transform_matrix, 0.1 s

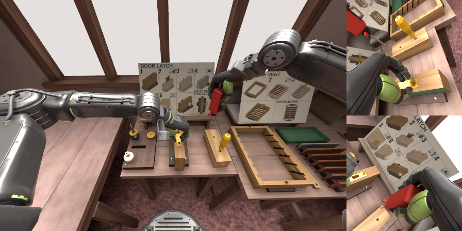R 485 -175 321, 0 0 -100, 86 51 0, 36, tips 16 20 125, 21 71 126, 4 71 125, -12 70 121, -28 64 109. L 400 -24 172, 1 4 -100, -32 95 4, 17, tips 15 -31 124, 24 -63 125, 7 -63 126, -10 -40 66, -21 -39 59. Base. Head 0 43. Camera 107 -2 591, 72 0 -69, 0 -100 0
right matrix: -0.511 0.860 -0.001 0.485 0.860 0.511 0.005 -0.175 0.005 0.002 -1.000 0.321; gripper: 0.036; thumb: 0.016 0.020 0.125; index: 0.021 0.071 0.126; middle: 0.004 0.071 0.125; ring: -0.012 0.070 0.121; little: -0.028 0.064 0.109
left matrix: -0.946 -0.324 0.011 0.400 -0.324 0.945 0.042 -0.024 -0.024 0.037 -0.999 0.172; gripper: 0.017; thumb: 0.015 -0.031 0.124; index: 0.024 -0.063 0.125; middle: 0.007 -0.063 0.126; ring: -0.010 -0.040 0.066; little: -0.021 -0.039 0.059
base: 0.000 0.000 0.000
head: 0.001 0.759

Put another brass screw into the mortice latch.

right matrix: -0.511 0.859 0.001 0.484 0.859 0.511 0.003 -0.175 0.002 0.002 -1.000 0.324; gripper: 0.021; thumb: 0.019 0.062 0.108; index: 0.021 0.046 0.118; middle: 0.005 0.058 0.121; ring: -0.012 0.065 0.120
left matrix: -0.921 -0.390 0.003 0.405 -0.389 0.918 -0.078 0.003 0.028 -0.073 -0.997 0.182
